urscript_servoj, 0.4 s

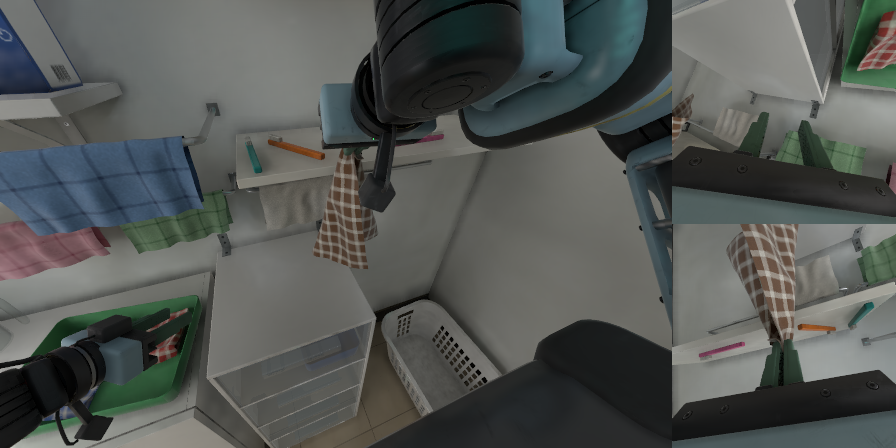R joints 140 40 -82 127 72 -102 90, 454 -167 1297, 81 -13 -57, 16 99 0, 3. L joints 83 69 -82 135 28 -39 61, 469 178 1013, 70 -50 -51, 53 84 -10, 41. Torso joints 472. Base. Head -20 37. Camera 151 -30 1406, 75 -27 -61, -34 -94 0
servoj([2.4483, 0.7010, -1.4358, 2.2219, 1.2497, -1.7785, 1.5792]) # right
rq_move(249) # right
servoj([1.4440, 1.1983, -1.4369, 2.3574, 0.4868, -0.6800, 1.0625]) # left
rq_move(161) # left
set_torso([0.472])
set_base([0.000, 0.000, 0.0000])
set_head([-0.3497, 0.6496])

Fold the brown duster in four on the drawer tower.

servoj([2.4311, 0.5661, -1.4954, 2.1427, 1.2347, -1.7474, 1.6411]) # right
rq_move(255) # right
servoj([1.5015, 1.1169, -1.4773, 2.3543, 0.5577, -0.6927, 0.9055]) # left
set_torso([0.473])
set_base([0.000, 0.000, 0.0001])
